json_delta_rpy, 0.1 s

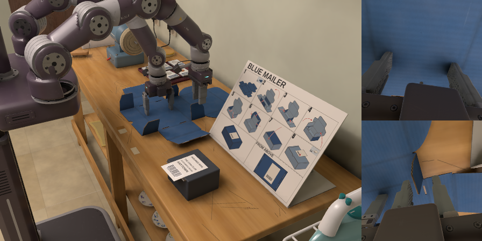R 575 -142 93, 1 0 -100, -1 -100 0, 34. L 461 -19 15, 0 0 -100, -100 5 0, 93. Base. Camera -54 -1175 724, 40 76 -52, 88 -47 0

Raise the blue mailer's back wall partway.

{"left": {"grip": 1.00}}
